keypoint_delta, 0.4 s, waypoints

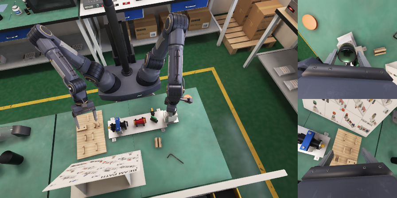R -408 874 359, 0 84 -55, -78 -34 -52, 90. L 83 924 446, 0 100 0, -30 0 -95, 63. Base. Camera 1049, -5 87 49, 100 6 0

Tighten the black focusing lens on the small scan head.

L500500500514500538487500462 B500500500
